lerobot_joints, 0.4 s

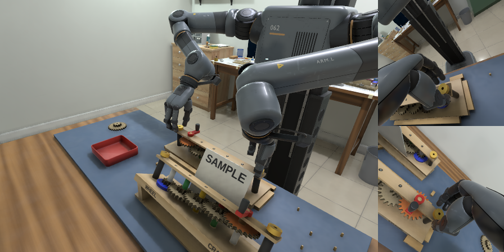R joints 61 78 -89 133 27 -57 87, 503 -159 911, 0 0 -100, 100 10 0, 33, tips 17 22 123, 26 72 125, 6 71 125, -13 40 66. L joints 80 53 -86 87 127 -89 -116, 502 156 912, 0 -1 -100, 94 33 0, 33, tips 17 -21 123, 26 -71 124, 6 -72 125, -13 -40 66. Torso joints 671. Camera 958 362 1260, -62 -64 -45, -73 68 3
{"right_j1.pos": 60.9, "right_j2.pos": 78.1, "right_j3.pos": -88.8, "right_j4.pos": 133.3, "right_j5.pos": 26.7, "right_j6.pos": -57.4, "right_j7.pos": 87.4, "right_grip.pos": 34, "right_thumb_x.pos": 16.9, "right_thumb_y.pos": 22.1, "right_thumb_z.pos": 123.4, "right_index_x.pos": 25.8, "right_index_y.pos": 71.7, "right_index_z.pos": 125.1, "right_middle_x.pos": 5.6, "right_middle_y.pos": 71.1, "right_middle_z.pos": 124.9, "right_ring_x.pos": -13.1, "right_ring_y.pos": 40.4, "right_ring_z.pos": 66.3, "left_j1.pos": 79.6, "left_j2.pos": 52.6, "left_j3.pos": -85.9, "left_j4.pos": 87.3, "left_j5.pos": 127.1, "left_j6.pos": -89.2, "left_j7.pos": -116.1, "left_grip.pos": 35, "left_thumb_x.pos": 17.0, "left_thumb_y.pos": -21.4, "left_thumb_z.pos": 123.4, "left_index_x.pos": 25.7, "left_index_y.pos": -71.1, "left_index_z.pos": 124.3, "left_middle_x.pos": 5.6, "left_middle_y.pos": -71.6, "left_middle_z.pos": 124.5, "left_ring_x.pos": -13.1, "left_ring_y.pos": -40.3, "left_ring_z.pos": 66.3, "t1.pos": 670.5}

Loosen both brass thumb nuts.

{"right_j1.pos": 61.2, "right_j2.pos": 60.6, "right_j3.pos": -83.9, "right_j4.pos": 127.9, "right_j5.pos": 37.1, "right_j6.pos": -97.2, "right_j7.pos": 127.2, "right_grip.pos": 34, "right_thumb_x.pos": 17.2, "right_thumb_y.pos": 22.3, "right_thumb_z.pos": 123.3, "right_index_x.pos": 25.8, "right_index_y.pos": 71.6, "right_index_z.pos": 125.1, "right_middle_x.pos": 5.6, "right_middle_y.pos": 71.1, "right_middle_z.pos": 124.9, "right_ring_x.pos": -13.3, "right_ring_y.pos": 40.7, "right_ring_z.pos": 66.2, "left_j1.pos": 82.9, "left_j2.pos": 44.5, "left_j3.pos": -89.9, "left_j4.pos": 90.7, "left_j5.pos": 111.4, "left_j6.pos": -102.5, "left_j7.pos": -147.1, "left_grip.pos": 35, "left_thumb_x.pos": 17.1, "left_thumb_y.pos": -21.5, "left_thumb_z.pos": 123.5, "left_index_x.pos": 25.4, "left_index_y.pos": -71.2, "left_index_z.pos": 124.2, "left_middle_x.pos": 5.6, "left_middle_y.pos": -71.6, "left_middle_z.pos": 124.5, "left_ring_x.pos": -13.3, "left_ring_y.pos": -40.6, "left_ring_z.pos": 66.0, "t1.pos": 672.7}
